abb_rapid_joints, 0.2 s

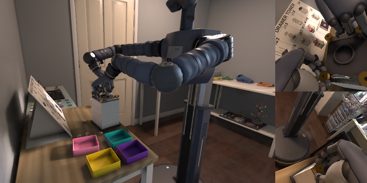R joints 84 53 -94 96 122 -85 -97, 433 -219 190, 0 -1 -100, -72 69 0, 17, tips 11 30 124, 23 62 124, 6 63 125, -10 40 59, -21 39 53. L joints 72 18 -83 104 49 -68 45, 492 -81 190, 0 0 -100, -73 69 0, 16, tips 20 -31 124, 23 -64 125, 5 -60 124, -10 -40 58, -21 -41 52. Torso joints 756. Base. Camera 649 679 437, -41 -87 -26, -91 42 3
T_ROB_R: MoveAbsJ [83.9,53.0,-94.0,96.0,122.4,-85.2,-97.0], vmax, fine, tool0;
T_ROB_R: g_MoveTo 16.7;
T_ROB_R: Set_thumb [10.9,30.4,123.6];
T_ROB_R: Set_index [23.3,61.7,124.2];
T_ROB_R: Set_middle [6.0,62.6,124.8];
T_ROB_R: Set_ring [-9.6,39.9,59.3];
T_ROB_R: Set_little [-21.0,39.2,53.1];
T_ROB_L: MoveAbsJ [72.3,17.6,-82.9,103.7,48.8,-68.1,44.5], vmax, fine, tool0;
T_ROB_L: g_MoveTo 15.8;
T_ROB_L: Set_thumb [20.0,-30.9,123.9];
T_ROB_L: Set_index [23.4,-63.8,125.0];
T_ROB_L: Set_middle [5.3,-59.5,123.8];
T_ROB_L: Set_ring [-9.8,-40.4,57.7];
T_ROB_L: Set_little [-21.3,-40.7,52.3];
Set_torso [755.8];
Set_base [0.0,0.0,0.0];

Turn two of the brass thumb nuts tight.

T_ROB_R: MoveAbsJ [82.5,58.6,-93.3,100.5,122.0,-75.0,-85.0], vmax, fine, tool0;
T_ROB_R: g_MoveTo 0.4;
T_ROB_R: Set_thumb [16.3,43.8,119.6];
T_ROB_R: Set_index [22.0,56.3,122.3];
T_ROB_R: Set_middle [6.0,55.6,121.8];
T_ROB_R: Set_ring [-9.7,40.5,58.2];
T_ROB_R: Set_little [-20.6,39.6,52.3];
T_ROB_L: MoveAbsJ [73.6,19.3,-83.6,99.8,61.9,-58.6,21.5], vmax, fine, tool0;
T_ROB_L: g_MoveTo 0.1;
T_ROB_L: Set_thumb [16.2,-45.7,118.9];
T_ROB_L: Set_index [22.4,-55.8,122.5];
T_ROB_L: Set_middle [5.6,-55.7,122.1];
T_ROB_L: Set_ring [-10.4,-41.0,57.2];
T_ROB_L: Set_little [-20.9,-40.6,52.2];
Set_torso [759.3];
